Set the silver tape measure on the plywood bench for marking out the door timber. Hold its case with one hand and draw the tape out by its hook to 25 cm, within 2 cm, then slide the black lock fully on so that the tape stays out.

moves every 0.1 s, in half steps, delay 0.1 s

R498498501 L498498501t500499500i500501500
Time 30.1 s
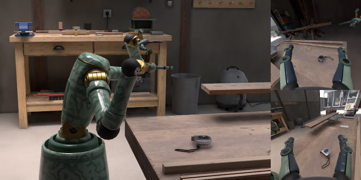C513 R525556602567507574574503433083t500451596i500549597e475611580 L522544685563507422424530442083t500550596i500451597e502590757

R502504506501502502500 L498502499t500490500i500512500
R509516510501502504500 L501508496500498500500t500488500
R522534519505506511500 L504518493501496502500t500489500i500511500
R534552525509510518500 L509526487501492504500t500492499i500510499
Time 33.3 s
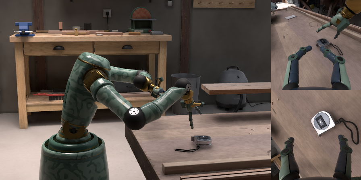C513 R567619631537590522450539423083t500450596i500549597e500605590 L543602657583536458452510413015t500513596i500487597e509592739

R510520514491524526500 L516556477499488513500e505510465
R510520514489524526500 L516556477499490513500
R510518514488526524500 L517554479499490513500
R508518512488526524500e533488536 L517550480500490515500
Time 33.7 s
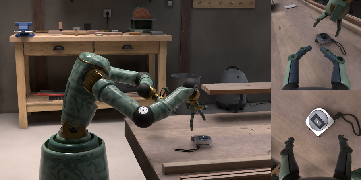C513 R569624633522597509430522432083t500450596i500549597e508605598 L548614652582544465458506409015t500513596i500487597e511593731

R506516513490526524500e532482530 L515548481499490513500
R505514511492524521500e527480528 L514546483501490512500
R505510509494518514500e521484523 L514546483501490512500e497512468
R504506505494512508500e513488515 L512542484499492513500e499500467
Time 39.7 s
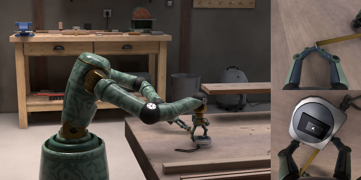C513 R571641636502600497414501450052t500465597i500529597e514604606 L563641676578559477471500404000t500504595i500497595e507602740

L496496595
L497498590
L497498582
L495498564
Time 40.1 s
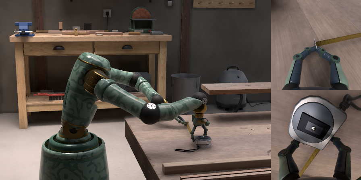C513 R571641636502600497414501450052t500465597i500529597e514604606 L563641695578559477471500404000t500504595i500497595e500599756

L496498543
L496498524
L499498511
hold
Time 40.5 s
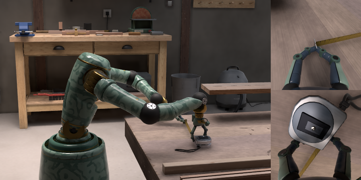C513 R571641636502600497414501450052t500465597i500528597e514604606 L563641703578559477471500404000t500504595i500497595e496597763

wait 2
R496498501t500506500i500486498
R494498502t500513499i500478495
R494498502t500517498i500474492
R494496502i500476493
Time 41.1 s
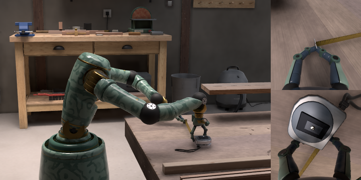C513 R570641636502600497414500450048t500466596i500526597e514604606 L563641703578559477471500404000t500504595i500497595e496597763

Rt500518497i500477492
R496496501t500519497i500479493
hold
Rt500513498i500485496
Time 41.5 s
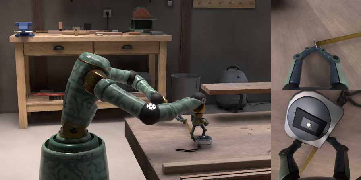C513 R570641636502600497414501450038t500471596i500520596e514604606 L563641703578559477471500404000t500504595i500497595e496597763

Rt500508499i500489498
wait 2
Rt500504500i500494499 L496496501t500481487i500525481
Rt500501500i500499500 L494496502t500499500i500501500
R498498499500500500500t500498500i500502500 Lt500502500i500498500
R498496499t500496500i500504500 L497496503t500504500i500496500
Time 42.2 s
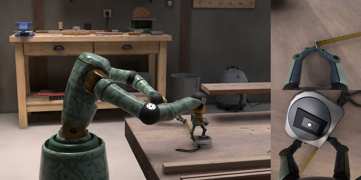C513 R570641636502600497414500450041t500470596i500522597e514604606 L562641703578559477471500404000t500506596i500497596e496597764

R498480501t500490500i500514500 L490492503t500510499i500488500
R498464501498500499500t500480499i500525500 L483486505t500524499i500476501
R495452506490500495500t500484500i500523500 L477474507t500535499i500467501
R494448508480500489500t500490499 L473462508t500534500i500464501e490474517
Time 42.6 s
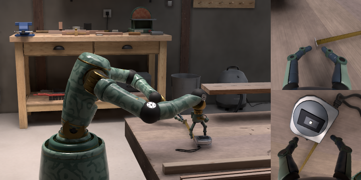C513 R570636636503600496414500450073t500455597i500539598e514603606 L560639704578559477471500404029t500522596i500482597e495596765

R493450510473500485500t500498500i500506499 L475450507t500521500
R491456513470502482500e512472507 L477444507
R491462513470502482500t500501500e514468506 L481448506
R493466510473500485500e513468509 L485456504
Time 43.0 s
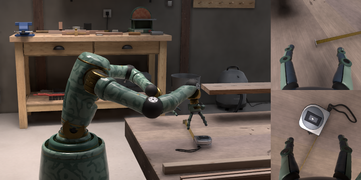C513 R569626638514596476413500450083t500450596i500549597e516598606 L555629706578558477471500404083t500550596i500451597e492590769

R494474508480500489500e511476509 L490468503
R495484506488500493500e509484508 L494480502
R497492503493500496500 L496490499
R496496501498500499500
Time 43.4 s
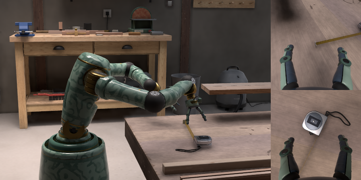C513 R568622639521591464413500450083t500451596i500549597e518593607 L554623706578559477471500404083t500550596i500451597e491586771

hold
hold
hold
hold
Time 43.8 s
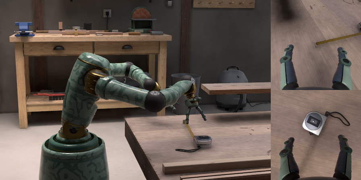C513 R568622640521591463413500450083t500451596i500549597e518592607 L554623706578559477471500404083t500550596i500451597e491586771

hold
L498498499
hold
hold
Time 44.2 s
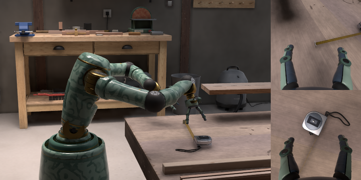C513 R568622640521591463413500450083t500451596i500549597e518592607 L554623706578559477471500404083t500550596i500451597e491586771

hold
hold
hold
hold
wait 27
done
